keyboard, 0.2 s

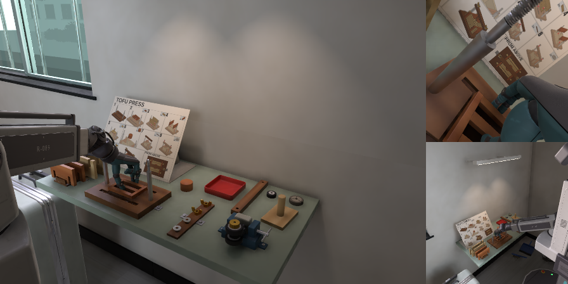R -293 553 1002, 18 98 -11, 53 0 85, 41, tips 15 17 122, 24 73 123, 7 74 122, -8 29 64, -17 31 56. Base. Camera 597, 1 36 93, 100 -2 0

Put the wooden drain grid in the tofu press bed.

> f4 x15 thumb 1 3 0 middle 0 -1 0
